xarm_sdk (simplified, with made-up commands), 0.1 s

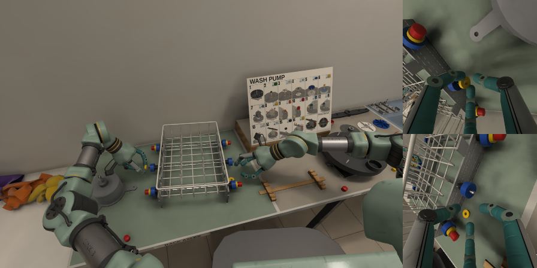R 512 -9 918, 16 69 -71, -9 -70 -71, 40, tips 0 -28 147, 24 14 147, -24 14 147. L 547 414 909, 0 -44 -90, -2 90 -44, 19, tips 0 15 145, 18 -8 146, -16 -7 145. Base. Camera 42 176 1571, 72 -3 -69, -6 -100 -2
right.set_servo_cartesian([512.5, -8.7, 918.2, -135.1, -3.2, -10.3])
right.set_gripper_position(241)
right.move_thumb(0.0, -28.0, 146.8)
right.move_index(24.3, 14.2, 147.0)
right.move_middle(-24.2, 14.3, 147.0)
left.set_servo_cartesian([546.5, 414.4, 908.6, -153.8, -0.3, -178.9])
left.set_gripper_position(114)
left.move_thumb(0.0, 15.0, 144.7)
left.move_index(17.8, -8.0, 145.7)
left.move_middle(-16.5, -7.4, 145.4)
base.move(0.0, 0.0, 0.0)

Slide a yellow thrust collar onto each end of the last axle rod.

right.set_servo_cartesian([500.3, -0.2, 908.0, -127.7, -1.7, 2.4])
right.set_gripper_position(239)
right.move_thumb(0.0, -27.7, 146.8)
right.move_index(24.4, 14.4, 147.0)
right.move_middle(-24.3, 14.4, 147.0)
left.set_servo_cartesian([546.6, 414.2, 908.6, -153.8, -0.3, -178.9])
left.set_gripper_position(27)
left.move_thumb(0.0, 15.5, 144.7)
left.move_index(12.4, -7.2, 143.6)
left.move_middle(-10.5, -6.5, 143.2)
